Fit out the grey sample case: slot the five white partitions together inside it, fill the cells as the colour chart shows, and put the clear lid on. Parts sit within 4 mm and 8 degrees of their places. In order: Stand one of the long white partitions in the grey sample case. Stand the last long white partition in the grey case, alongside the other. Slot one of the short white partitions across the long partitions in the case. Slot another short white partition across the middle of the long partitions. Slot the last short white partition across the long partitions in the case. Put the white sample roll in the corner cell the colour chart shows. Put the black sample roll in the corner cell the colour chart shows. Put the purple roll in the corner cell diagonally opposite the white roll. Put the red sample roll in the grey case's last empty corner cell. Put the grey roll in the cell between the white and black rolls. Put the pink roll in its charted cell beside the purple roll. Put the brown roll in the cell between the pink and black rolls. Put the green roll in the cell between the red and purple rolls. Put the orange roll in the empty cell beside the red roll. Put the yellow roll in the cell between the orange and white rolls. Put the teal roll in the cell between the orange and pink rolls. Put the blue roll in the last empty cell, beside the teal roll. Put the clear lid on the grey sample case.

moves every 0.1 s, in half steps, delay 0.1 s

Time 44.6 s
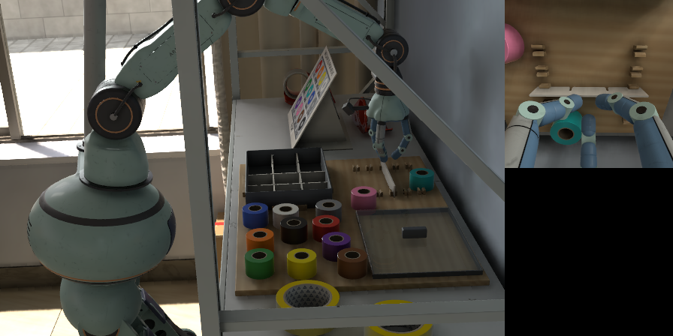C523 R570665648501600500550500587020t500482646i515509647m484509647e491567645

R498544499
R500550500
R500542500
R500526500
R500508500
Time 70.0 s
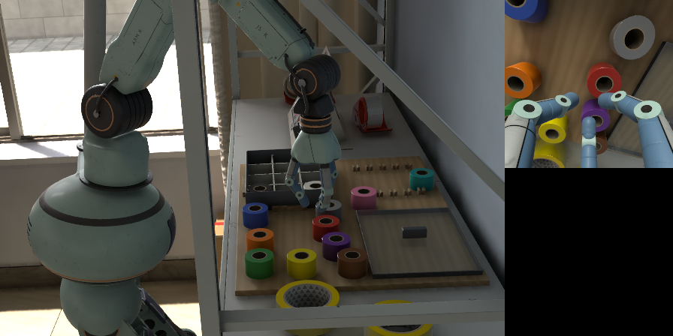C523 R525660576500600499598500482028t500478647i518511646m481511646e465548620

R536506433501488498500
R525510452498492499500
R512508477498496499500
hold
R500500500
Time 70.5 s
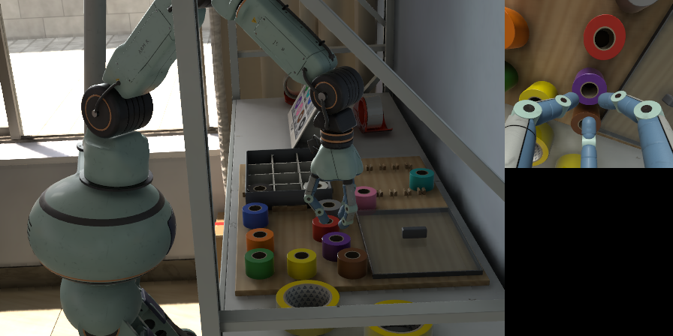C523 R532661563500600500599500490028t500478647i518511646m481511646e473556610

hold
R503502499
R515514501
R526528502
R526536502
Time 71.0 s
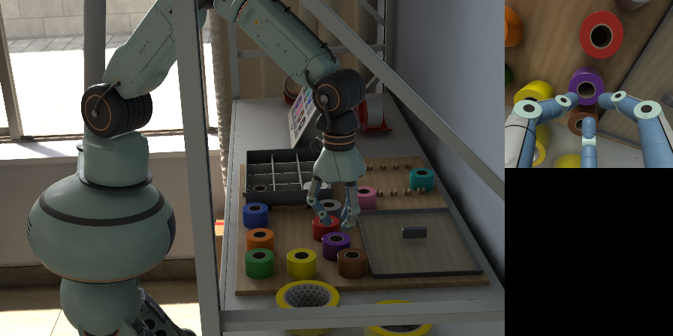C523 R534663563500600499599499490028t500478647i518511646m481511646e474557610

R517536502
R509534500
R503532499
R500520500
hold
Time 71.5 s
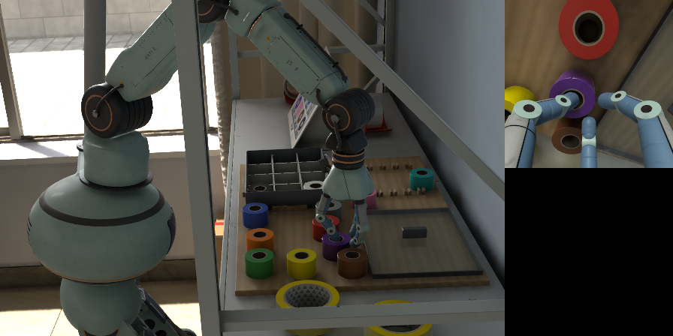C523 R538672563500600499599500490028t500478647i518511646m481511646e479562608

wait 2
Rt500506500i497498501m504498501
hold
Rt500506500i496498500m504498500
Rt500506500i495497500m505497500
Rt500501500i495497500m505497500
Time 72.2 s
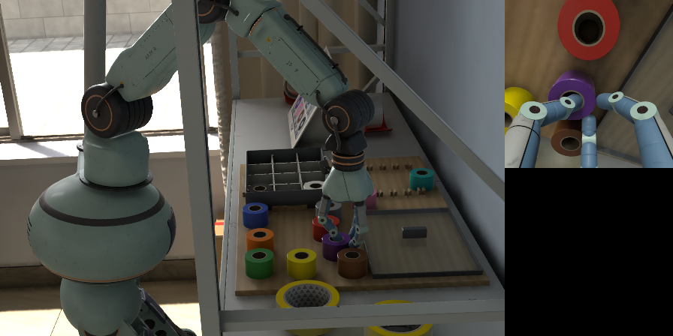C523 R538673564501600499599499490020t500483647i516509647m484509647e479563608

Ri500499500m505497500
Rt500505497i496497497m504497497
Rt500509496i492495495m507495495
Rt500511495i490494494m508495494
Ri492494495m508494495
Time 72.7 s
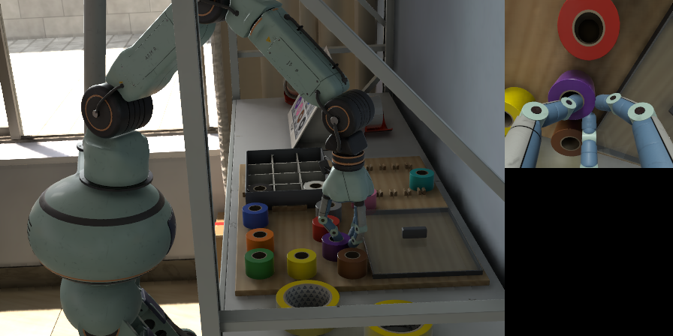C523 R538673564501600499599499490015t500484647i513508646m487508647e479563608

R500486500t500509496i493494496
R500462500
R500442500i493493496
R499434502
R495436513t500510496m508492495
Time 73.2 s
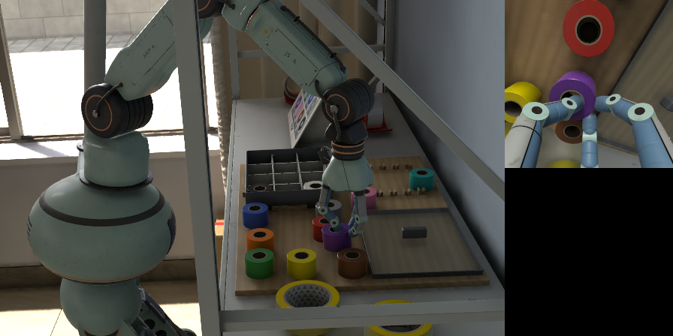C523 R538665564501600499599499490014t500485647i512508646m488508646e477560609

R490442536
R481458562501498503500i493493496
R473480585501496503500
R468494599
R466498602501498503500
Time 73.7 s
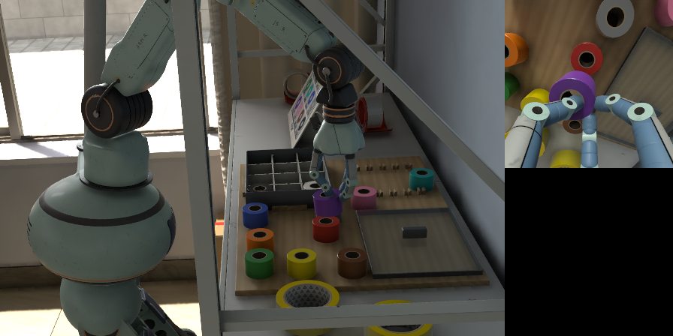C523 R533653576500600499600500491014t500485647i512508646m488508646e469550619

R466500602501496503500
R468500603
R467500600501498503500t500511495i493492496m507491495
R466500602503498504500
R466500602503496504500
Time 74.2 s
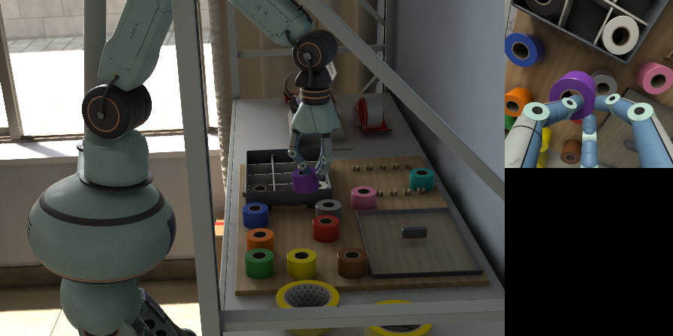C523 R524653604499600499600501493013t500485647i512508646m488508646e458542632

R469500601
R469500601502498501500
R466498602502496501500
R466498602503496504500
R469500601
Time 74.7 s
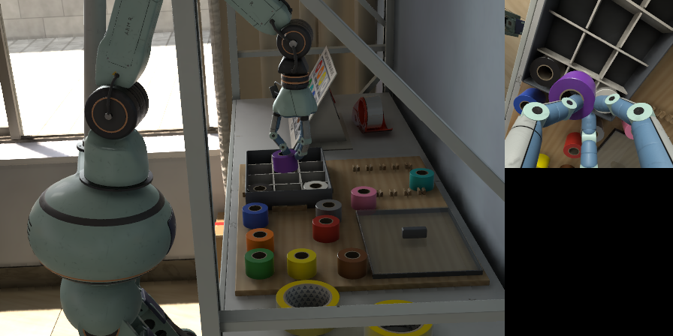C523 R515653632498600499600502496013t500484647i512507646m488507646e448538641

R468500603503498504500
R468500603502496501500i494493496m506492495
R468504599502496501500
R469508597
R477520578503498504500
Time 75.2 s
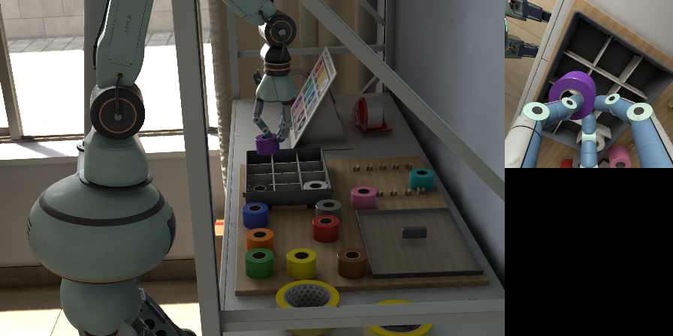C523 R506653659496600499600504499013t500484647i512507646m488507646e443536645

R487538545
R497538519
R499518506t500512494i495492496m505492496
hold
hold
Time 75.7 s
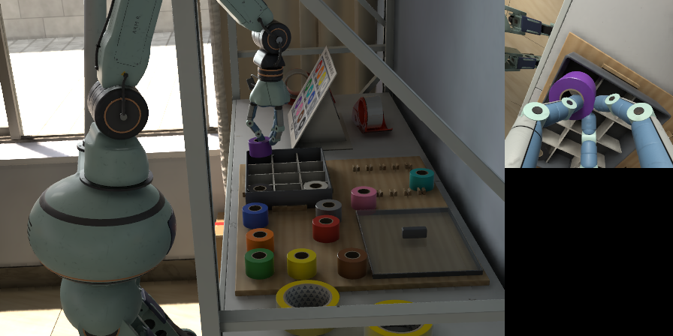C523 R503660671495600500600505500013t500485647i512507646m488507646e447538649

hold
R503508499504500505500
R502514501506500510500
R499518502
R495518504501500503500
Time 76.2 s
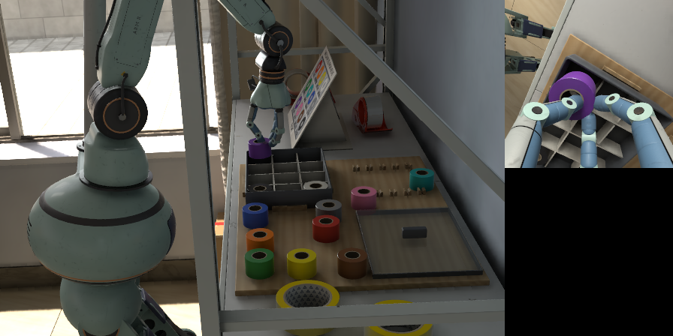C523 R503662671491600502600509500014t500484647i512507646m488507646e450538649

R495520504
R499520502
R501522498
R501522498
R501518498
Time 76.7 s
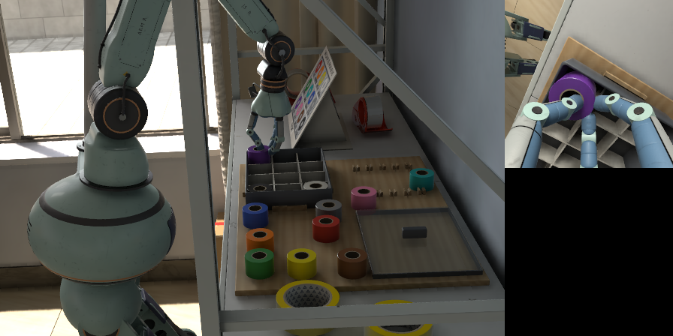C523 R502667672490599503599510500014t500484647i512507646m488507646e454540651

R501516498i496492497m504492497
hold
R500502500
hold
hold
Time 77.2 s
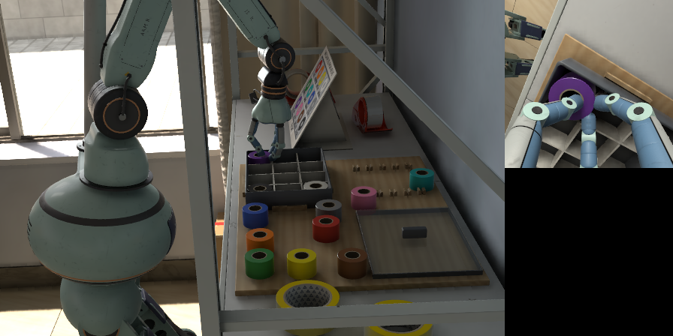C523 R502670671490599503600510500014t500484647i513507646m487507646e456541651

Rt500507497i498496498m502496498
Rt500501500i499500500m501500500
Rt500498500i502501500m498501500
Rt500496500i504502500m496502500
Rt500494499i506503500m494503500
Rt500495499i506503501m493504501
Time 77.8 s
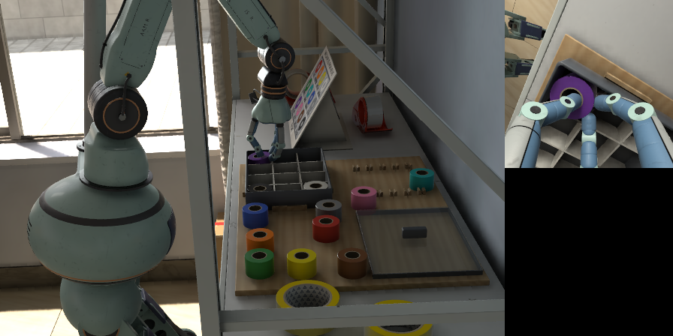C523 R502670671490599503600510500018t500481648i514508646m486508646e456541651

Rt500498499i503502500m494504501
Ri503502501m495503501
R500490500i503502501m496503501
R500466500i504502501m496502501
R505450487i502501501m501499501
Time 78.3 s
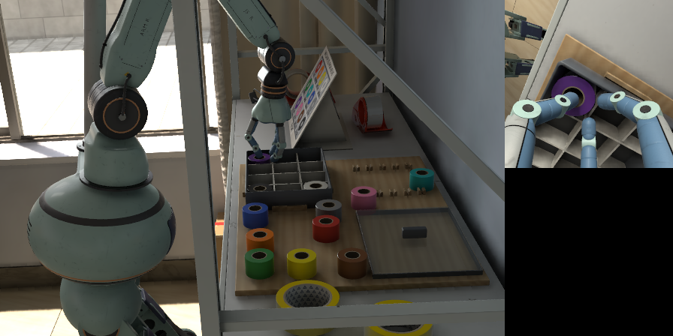C523 R502669671490599503600510500029t500478647i518511646m479512646e456541651

R511450463500498500500i500499500m503498500
R520466436501494498500i499499500
R528484413499492497500
R529496402499490497500
R530500400497490496500
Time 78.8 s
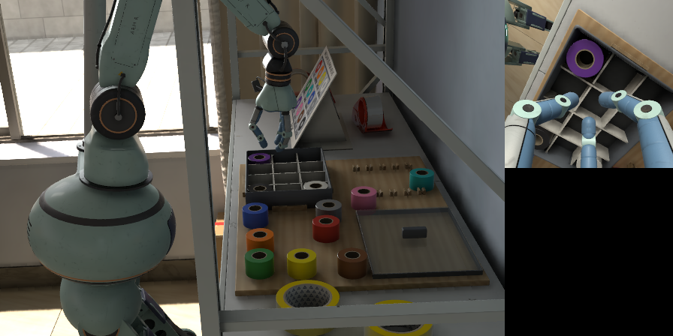C523 R506659658491600503600509504029t500478647i519511647m481511647e449538646

R531502399498490495500
R532502397498490495500
R532502397497492496500
R532500397497492496500
R531500399497490496500
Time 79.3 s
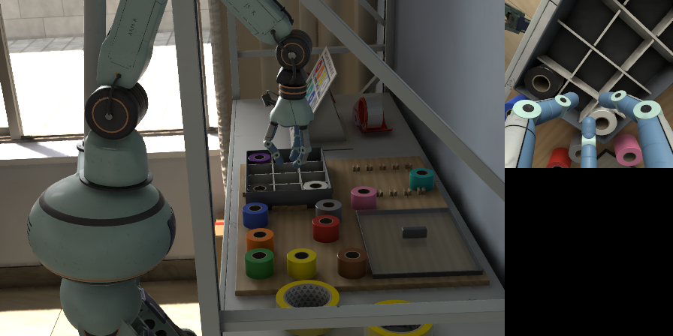C523 R515659631495600502599505513028t500478647i519511647m481511647e454540640

R532502397497490496500
R532502397497490496500
R531502399497490496500
R531502399497490494500
R531502399497492494500
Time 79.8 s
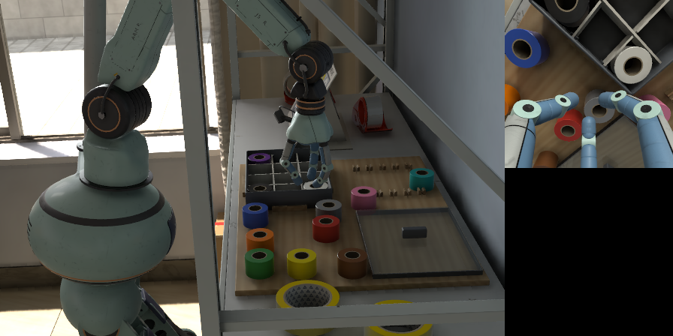C523 R523659603497600501598502522028t500478647i519511647m481511647e462544630

R526506412497492496500
R522512433
R514514460498496499500
R507508483
hold
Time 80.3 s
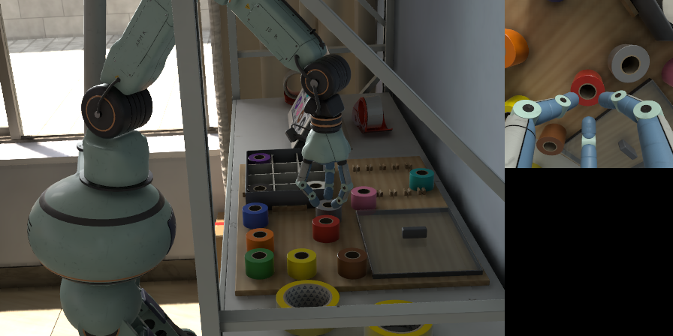C523 R529661583500600501596500528028t500478647i519511647m481511647e469550621

hold
R494514490498500499500
R490528477
R490534477
R492536485
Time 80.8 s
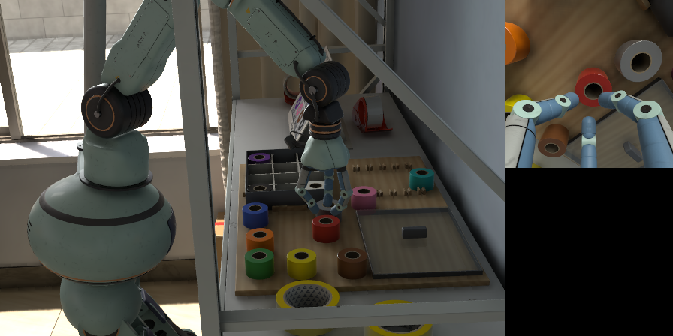C523 R528664580500600500596500528028t500478647i519511647m481511647e470551619

R497536494
R499532497
R500518500
hold
hold
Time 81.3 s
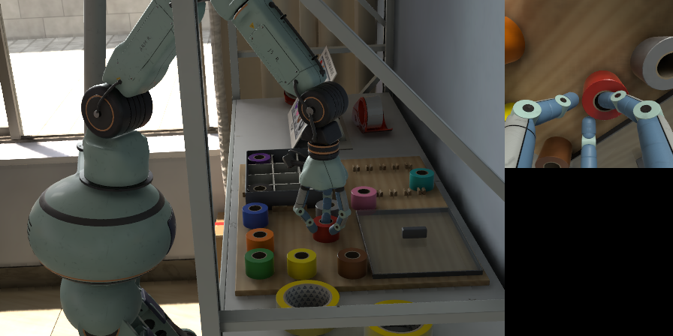C523 R528672578500600500596500528028t500478647i519510647m481511647e473554616

Rt500505500i496498500m505498500
hold
Rt500505500i495498500m505497500
Rt500505500i495497500m505497500
Rt500501500i495497500m500499500
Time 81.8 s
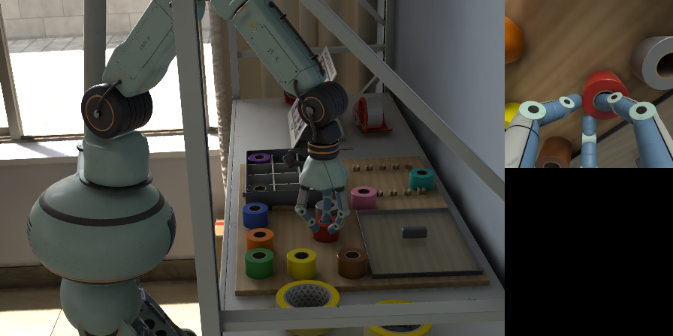C523 R528672578500600499596500528019t500482647i515509647m485509647e473554616

Rt500501499i498499499m502498499
R500502500t500504497i495497496m507496496
Rt500507497i492496495m510495495
R500496500
R500474500
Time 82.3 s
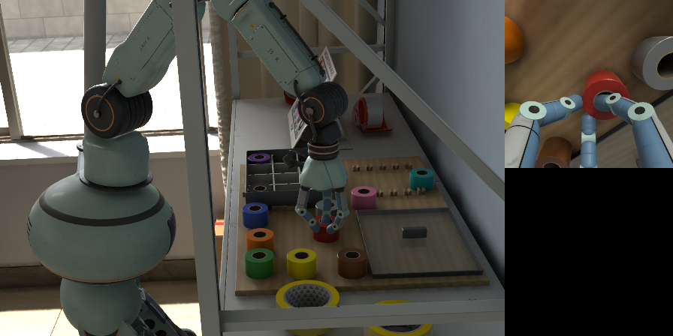C523 R528673578500600499596500528016t500484646i513508646m486508646e473554616

R500452500i492495496
R500438500m507498497
R500436504i491494495m508498497
R499438524500498500500t500505497i489494494m509498496
R500446547500496500500t500506497i488494493m510497495
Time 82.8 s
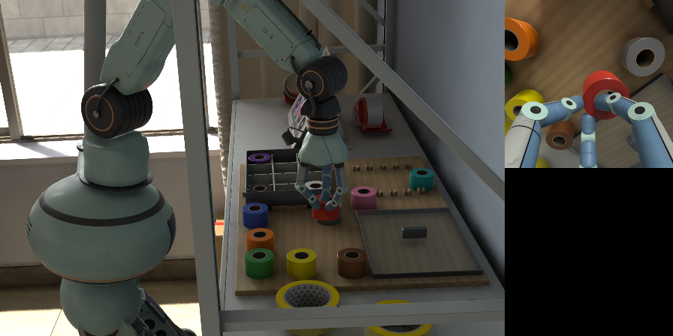C523 R527658579501600499596499528014t500485646i514508647m487506646e467549619

R500468577502494501500t500507497i487493493m510497495
R500490595503492499500
R499498604503492499500i488494494
R499500606504492500500m510498495
R499500606504492502500
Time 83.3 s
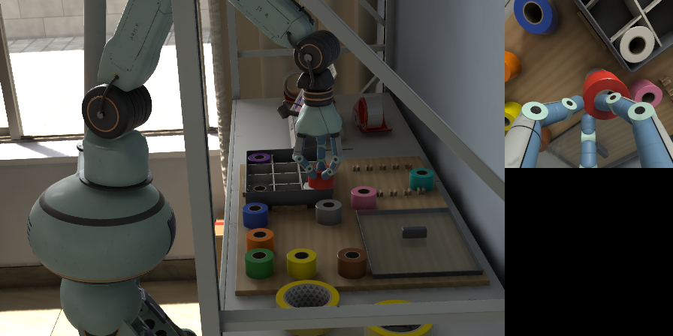C523 R527653602501600500594499534014t500486646i514508646m487506646e460543630

R500500606502492501500
R500500606503492499500
R499500606504490500500
R499500604504490500500t500505497m510499496
R501500605504492500500
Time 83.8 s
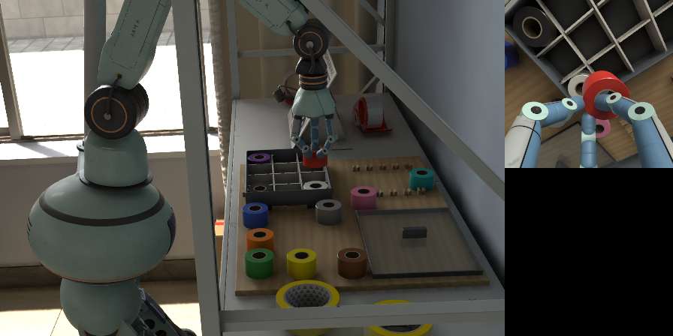C523 R527653631501600502591498542014t500486646i514508647m488507645e456541639

R501500605504492500500
R499502604504492500500
R499506601503492499500
R499514592503492499500
R500530564
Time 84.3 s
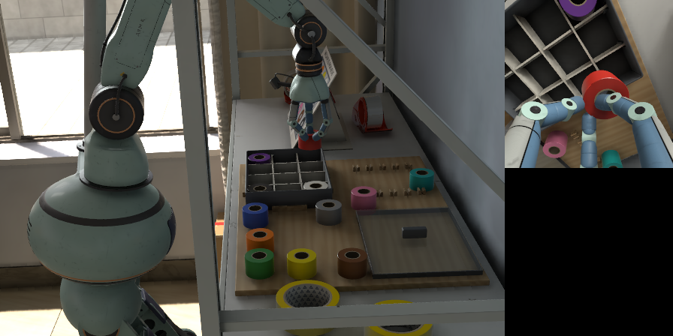C523 R527654659501600503587497548014t500486645i514508647m488507646e456541646

R502540530504498500500t500505499i487493493
R502530510
hold
hold
hold
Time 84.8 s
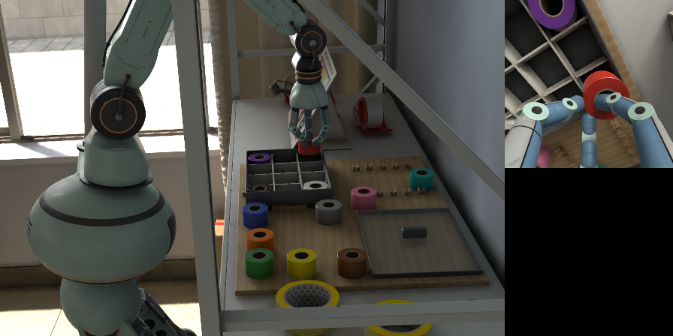C523 R527660665501600505587497550014t500486646i514508647m488507646e460543649

R502506496504500502500
R502512496507498504500
R504516500
R504516505502500501500
R503518504i486493492m510500496
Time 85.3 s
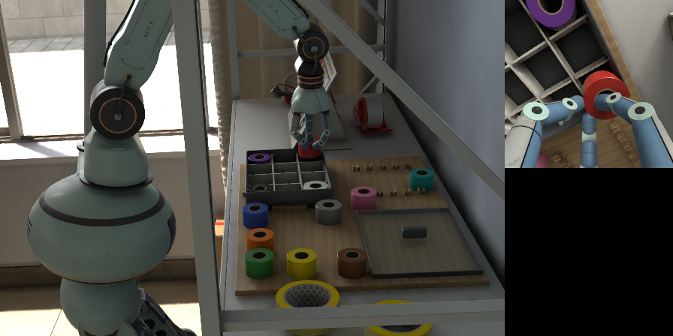C523 R528663665499600509586496550014t500486646i514508647m488507646e463544648

R500522500
R498524499
R498522499
R498520499
R500516500
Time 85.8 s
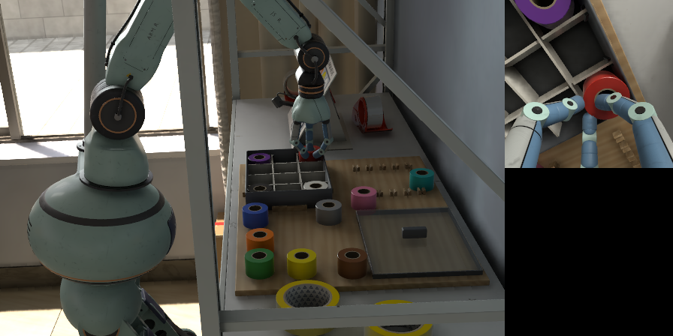C523 R528669665499600509586497550014t500486646i514508647m488508646e466546649

R501508498t501502499i489495495m505499499
Rt501502499
hold
Ri487494493
Rt501502499i490495495m505500498
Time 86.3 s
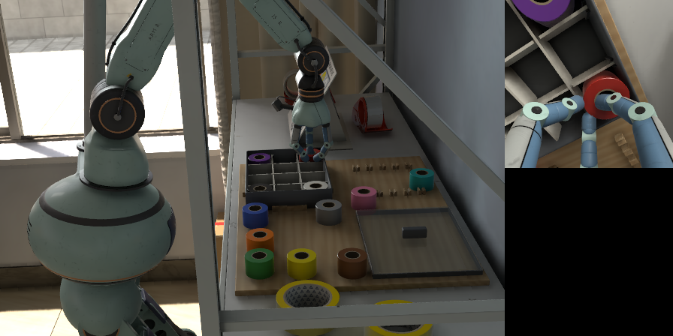C523 R528670665499600509586496550014t500486646i514508647m487508646e467547649

Rt500501500i497498499m502500500
Rt500499500i501501500m499501500
Rt500497500i503502500m497502500
Rt500495500i504503500m495503500
Rt500494500i504502499m494504500
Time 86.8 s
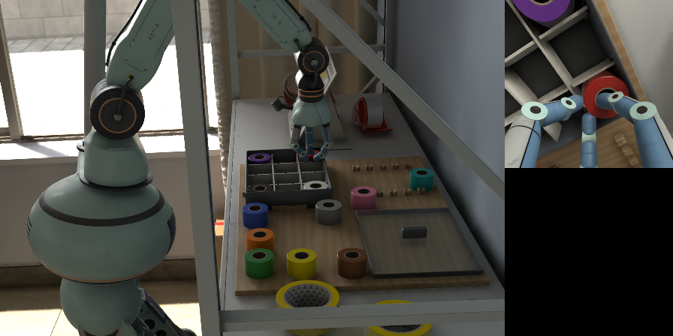C523 R528670665499600509586497550018t500484646i517510647m486508646e467547649

Ri502501499m493504500
Rm493504501
R500498500m493504502
R502480501
R502464501m494504502
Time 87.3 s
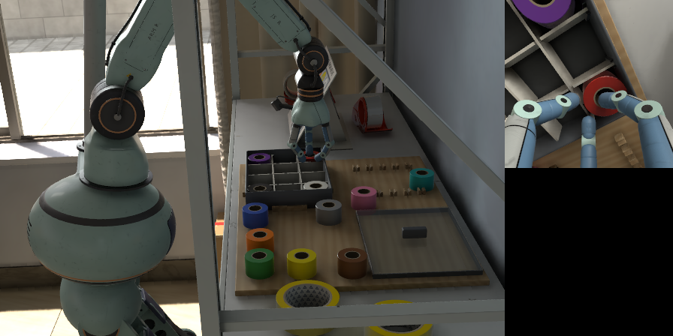C523 R527669665499600509587497550027t500478646i519511646m481510646e467547649

R500472500m499501501
Rm502499500
hold
Rm503498499
R501496498t500493500i506503500m496502499
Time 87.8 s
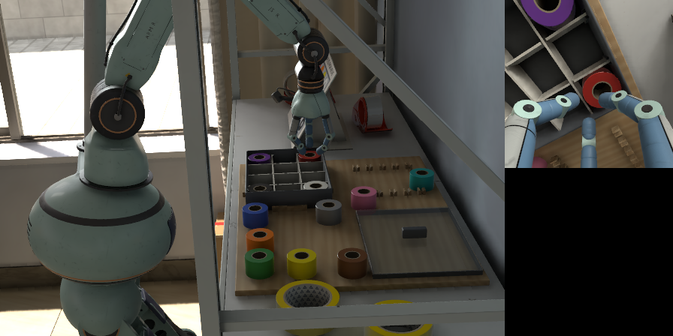C523 R527665665499600509586497550029t500478646i519511646m480512647e464545649

R500482487t500483501i514508501m487508500
R502472470498500499500t500484500
R503478438496500500500i510506500
R506492411
R509500398496500500500
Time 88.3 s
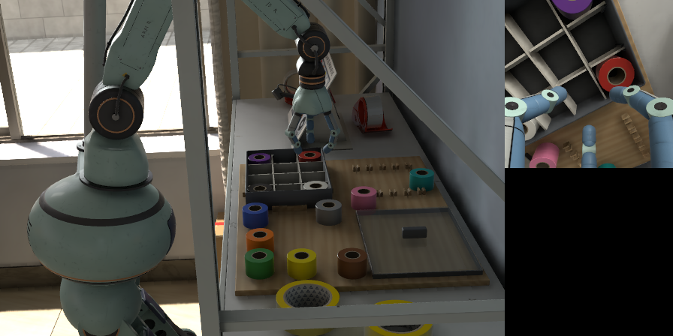C523 R528660656499600507586497550059t500462647i532518647m468519647e462543646

R508500395
R507500397494500499500
R507500397
R507500397494500499500
R508500395494500499500
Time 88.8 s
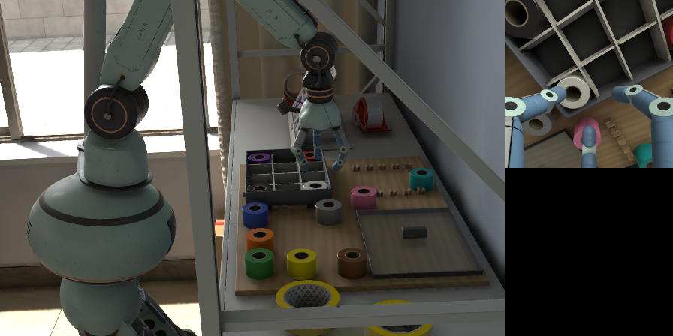C523 R530660627500600504586498550061t500461646i534519646m467519647e463544638

R508502395494500499500
R507504402
R504514428496500500500
R503524456
R501518480496500498500
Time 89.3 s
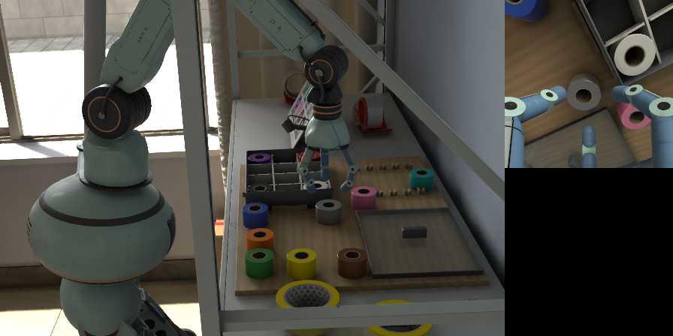C523 R532662603500600501586499550061t500461646i534519646m467519647e467547629

R501506494
hold
hold
R501518503
R501536503
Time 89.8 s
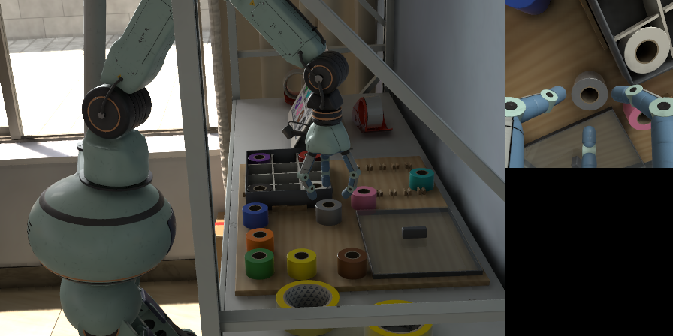C523 R532664601501600499586499550061t500461646i534519646m467519647e468548628

R501540503
R500532500
R500520500
hold
R500502500
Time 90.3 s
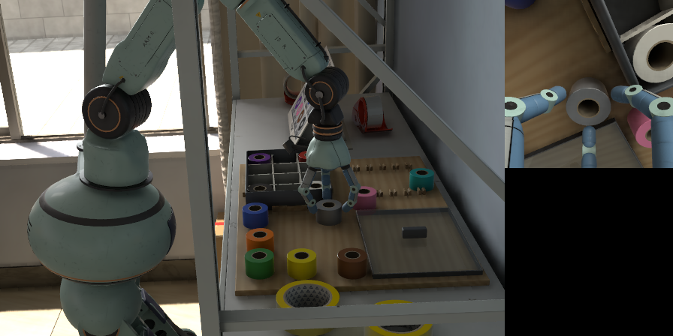C523 R532672602501600500586499550061t500461646i533519646m467519647e472551627

hold
R500502500499500502500t500505500i496498500m505497499
Rm505497500
hold
Rt500504500i496498500m504497500
Rt500499500m499500500
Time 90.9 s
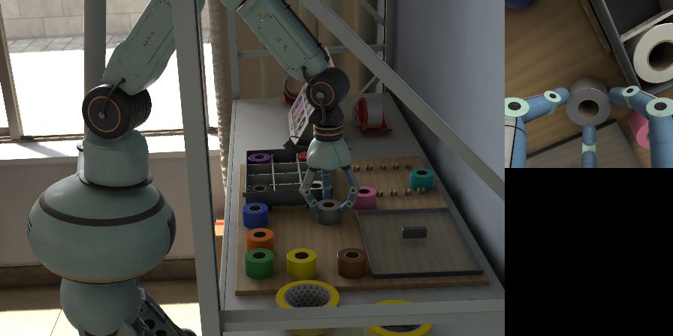C523 R532672602500600500586500550053t500465646i530517646m471517647e473551627

Rt500502500i498499500m503498499
Rt500507498i492495498m510494497
Rt500513496i486492495m516491494
R500496500t500514495i484491493m518490493
R500478500t500513496i484491494
R500458500
R499444502
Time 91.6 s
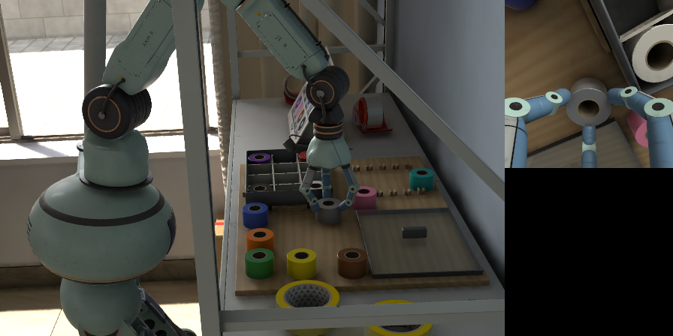C523 R532671602500600499586500550049t500467646i528516646m472516646e472550627

R494442506
R479448523
R463460544
R448478561
R441492568
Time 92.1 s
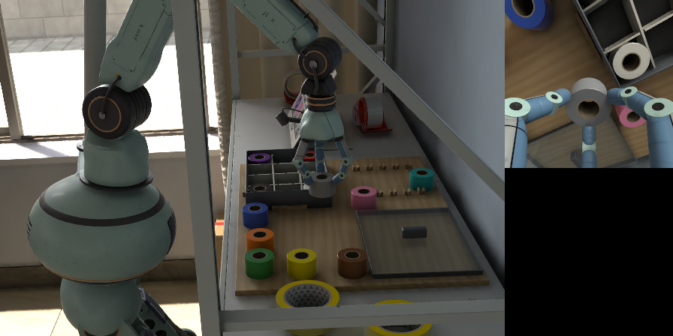C523 R528657607501600499586500550049t500467646i528516646m472516646e461543632

R440500570
R443502565
R456514549
R476522528
R491518513
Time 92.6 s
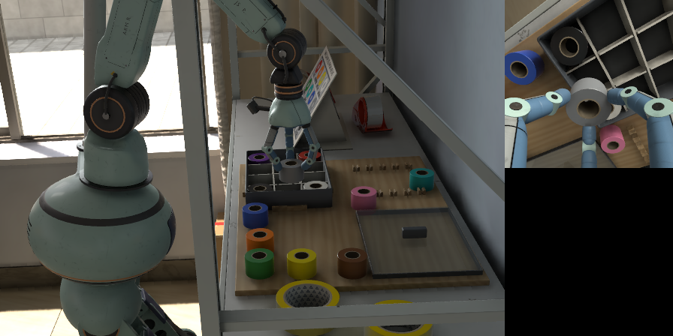C523 R513657624501600499586500550049t500467646i528516646m472516646e449538639

hold
hold
hold
R501506498
R502514496
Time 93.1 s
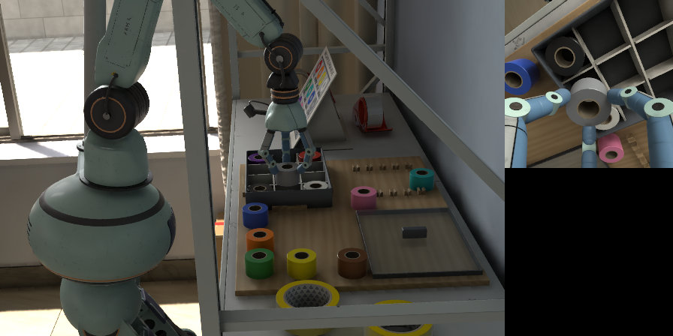C523 R512660626501600499586500550049t500467646i528516646m472516646e449538639

R500518496
R500518496
R499518497
R501520498
R500524500
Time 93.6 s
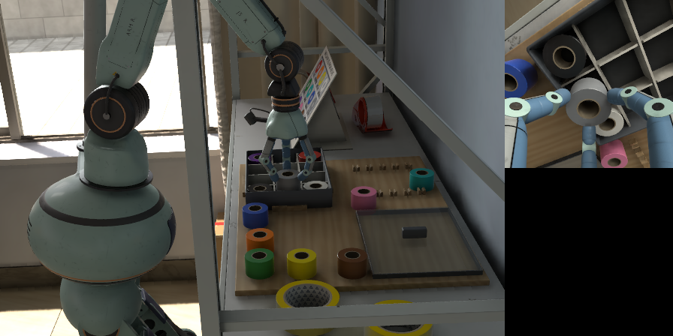C523 R512664625500600500586500550049t500467646i528516646m472516646e453539639

R500526500
R500522500
R500516500
R499508502
hold
